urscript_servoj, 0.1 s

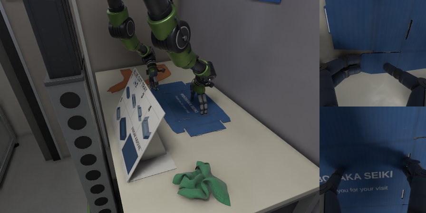R joints -32 24 34 50 -46 89, 466 87 16, 1 0 -100, 0 -100 0, 126, tips 0 -72 145, 12 72 146, -12 73 145. L joints 50 7 51 32 -104 34, 304 365 8, -1 -27 -96, -2 -96 27, 41, tips 0 29 129, 12 -29 131, -12 -29 131. Torso joints 843. Base. Camera -4 -782 625, 24 81 -53, 95 -30 -4
servoj([-0.5519, 0.4114, 0.5874, 0.8676, -0.7942, 1.5537]) # right
rq_move(0) # right
set_thumb([0.000, -0.072, 0.145]) # right
set_index([0.012, 0.072, 0.146]) # right
set_middle([-0.012, 0.073, 0.145]) # right
servoj([0.8748, 0.1236, 0.8896, 0.5618, -1.8222, 0.5849]) # left
rq_move(172) # left
set_thumb([0.000, 0.029, 0.129]) # left
set_index([0.012, -0.029, 0.131]) # left
set_middle([-0.012, -0.029, 0.131]) # left
set_torso([0.843])
set_base([0.000, 0.000, 0.0000])

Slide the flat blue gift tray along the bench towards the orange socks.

servoj([-0.5487, 0.4174, 0.5543, 0.8915, -0.7838, 1.5233]) # right
rq_move(5) # right
set_thumb([0.000, -0.071, 0.145]) # right
set_index([0.012, 0.070, 0.147]) # right
set_middle([-0.012, 0.069, 0.147]) # right
servoj([0.8711, 0.1216, 0.8857, 0.5662, -1.8208, 0.5857]) # left
rq_move(176) # left
set_thumb([0.000, 0.028, 0.129]) # left
set_index([0.012, -0.028, 0.131]) # left
set_middle([-0.012, -0.028, 0.131]) # left
set_base([0.000, 0.000, -0.0001])
